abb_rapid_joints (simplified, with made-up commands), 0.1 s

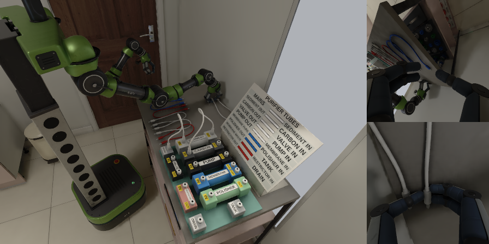R joints 5 47 51 -12 -58 -161, 796 -304 850, 2 -1 -100, -93 36 -2, 10, tips 0 -15 129, 12 11 131, -12 12 131. L joints -1 21 112 10 -98 -130, 591 109 959, 2 -60 -80, 84 45 -31, 26, tips 0 22 130, 12 -21 131, -12 -21 131. Torso joints 549. Base. Camera -111 -1026 1757, 47 54 -70, 75 -66 1
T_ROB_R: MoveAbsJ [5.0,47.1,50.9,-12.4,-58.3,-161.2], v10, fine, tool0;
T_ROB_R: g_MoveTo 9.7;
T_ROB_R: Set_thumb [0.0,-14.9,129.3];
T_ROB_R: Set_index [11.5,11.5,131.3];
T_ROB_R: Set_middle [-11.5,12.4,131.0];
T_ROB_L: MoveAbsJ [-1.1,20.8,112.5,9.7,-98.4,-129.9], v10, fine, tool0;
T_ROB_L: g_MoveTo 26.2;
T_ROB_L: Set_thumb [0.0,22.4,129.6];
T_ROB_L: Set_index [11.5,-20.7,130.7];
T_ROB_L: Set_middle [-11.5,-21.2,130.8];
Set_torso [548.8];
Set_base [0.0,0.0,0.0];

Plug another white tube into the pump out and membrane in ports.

T_ROB_R: MoveAbsJ [4.9,47.1,51.7,-12.2,-59.3,-161.4], v40, fine, tool0;
T_ROB_R: g_MoveTo 0.0;
T_ROB_R: Set_thumb [0.0,-1.3,119.7];
T_ROB_R: Set_index [11.5,2.0,124.7];
T_ROB_R: Set_middle [-11.5,1.7,124.4];
T_ROB_L: MoveAbsJ [-3.9,21.7,111.0,8.1,-97.5,-128.0], v150, fine, tool0;
T_ROB_L: g_MoveTo 26.1;
T_ROB_L: Set_thumb [0.0,22.3,129.7];
T_ROB_L: Set_index [11.5,-20.5,130.8];
T_ROB_L: Set_middle [-11.5,-21.5,130.9];
Set_base [-0.1,-0.2,0.0];
